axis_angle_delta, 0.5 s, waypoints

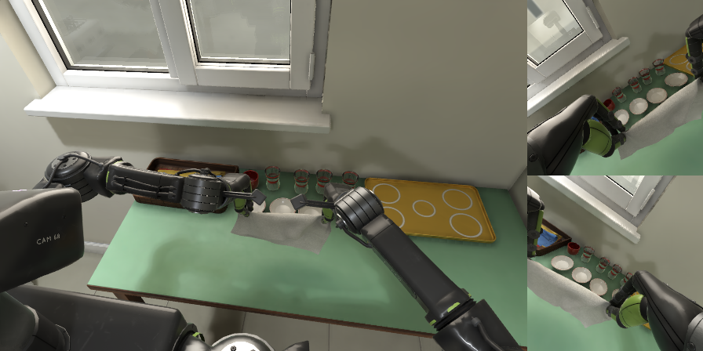R 448 -324 192, 9 13 -99, 99 5 10, 0, tips 17 38 124, 17 51 126, 5 47 124, -10 43 56, -22 42 51. L 448 -131 195, 9 -12 -99, -99 5 -10, 0, tips 18 -31 124, 25 -45 124, 6 -44 124, -10 -43 56, -22 -42 51. Base. Camera -38 -288 819, 68 15 -71, 17 -98 -5

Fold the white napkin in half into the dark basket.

right position: 0.0 0.2 0.1; thumb: 0.1 2.5 -1.1; index: 0.3 -1.6 -0.6; middle: 0.0 -0.9 -0.5; ring: 0.0 0.0 0.0; little: 0.0 0.0 0.0
left position: 0.0 0.1 0.0; rotation: -0.99 0.13 0.07 0.2; thumb: 0.0 -2.5 -0.9; index: -0.6 0.9 -0.4; middle: -0.2 0.9 -0.5; ring: 0.0 0.0 0.0; little: 0.0 0.0 0.0
base: 0.0 0.1 0.0
